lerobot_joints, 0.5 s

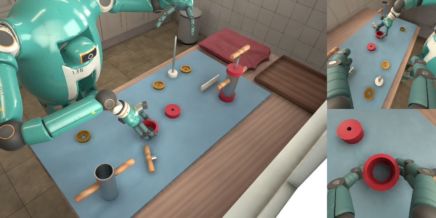R joints 61 46 -54 109 53 -60 114, 519 -37 899, 44 46 -77, 73 -68 1, 63, tips 0 -42 145, 12 36 146, -12 40 146. L joints 32 69 18 106 -61 92 -124, 404 293 1148, 22 -78 -59, -96 -28 1, 126, tips 0 75 145, 12 -74 147, -12 -74 147. Torso joints 477. Base. Camera 893 -536 1683, -36 57 -73, 82 57 4
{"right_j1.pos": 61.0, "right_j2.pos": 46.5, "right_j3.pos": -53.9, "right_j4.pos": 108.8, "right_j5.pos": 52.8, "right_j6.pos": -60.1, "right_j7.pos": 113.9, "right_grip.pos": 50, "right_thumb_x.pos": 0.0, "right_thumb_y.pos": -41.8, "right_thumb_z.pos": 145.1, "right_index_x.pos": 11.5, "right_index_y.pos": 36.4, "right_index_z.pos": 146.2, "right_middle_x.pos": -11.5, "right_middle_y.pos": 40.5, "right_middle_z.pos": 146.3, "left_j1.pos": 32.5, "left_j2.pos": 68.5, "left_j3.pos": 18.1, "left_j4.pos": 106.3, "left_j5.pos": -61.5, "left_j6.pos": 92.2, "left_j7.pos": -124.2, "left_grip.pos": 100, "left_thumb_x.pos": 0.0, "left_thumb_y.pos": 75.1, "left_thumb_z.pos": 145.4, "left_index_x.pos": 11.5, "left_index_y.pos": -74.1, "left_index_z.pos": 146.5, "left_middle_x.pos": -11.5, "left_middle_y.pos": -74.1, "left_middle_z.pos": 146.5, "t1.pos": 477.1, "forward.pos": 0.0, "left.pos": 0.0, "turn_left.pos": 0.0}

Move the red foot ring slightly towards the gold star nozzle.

{"right_j1.pos": 60.9, "right_j2.pos": 50.2, "right_j3.pos": -51.8, "right_j4.pos": 116.2, "right_j5.pos": 56.9, "right_j6.pos": -62.3, "right_j7.pos": 112.9, "right_grip.pos": 38, "right_thumb_x.pos": 0.0, "right_thumb_y.pos": -6.7, "right_thumb_z.pos": 135.4, "right_index_x.pos": 11.5, "right_index_y.pos": 7.8, "right_index_z.pos": 139.2, "right_middle_x.pos": -11.5, "right_middle_y.pos": 7.6, "right_middle_z.pos": 138.4, "left_j1.pos": 32.5, "left_j2.pos": 68.5, "left_j3.pos": 18.0, "left_j4.pos": 106.2, "left_j5.pos": -61.5, "left_j6.pos": 92.2, "left_j7.pos": -124.2, "left_grip.pos": 100, "left_thumb_x.pos": 0.0, "left_thumb_y.pos": 75.2, "left_thumb_z.pos": 145.4, "left_index_x.pos": 11.5, "left_index_y.pos": -74.1, "left_index_z.pos": 146.5, "left_middle_x.pos": -11.5, "left_middle_y.pos": -74.1, "left_middle_z.pos": 146.5, "t1.pos": 477.1, "forward.pos": -0.2, "left.pos": 0.0, "turn_left.pos": 0.0}
